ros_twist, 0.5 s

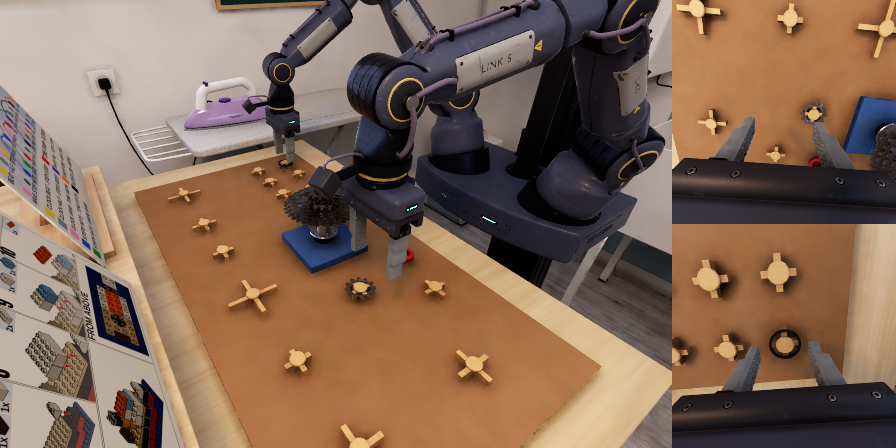R 448 -432 56, 0 -2 -100, 0 -100 2, 56. L 605 153 152, 0 0 -100, 0 -100 0, 67. Base. Camera 879 460 482, -46 -68 -56, -83 56 0

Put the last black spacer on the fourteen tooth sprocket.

right_twist: {linear: {x: -0.003, y: -0.004, z: -0.043}, angular: {x: 0.03, y: -0.01, z: -0.02}}
right_gripper: {position: 0.056}
left_twist: {linear: {x: 0.000, y: 0.000, z: 0.000}, angular: {x: 0.00, y: 0.00, z: 0.00}}
left_gripper: {position: 0.067}
cmd_vel: {linear: {x: 0.000, y: 0.000}, angular: {z: 0.000}}
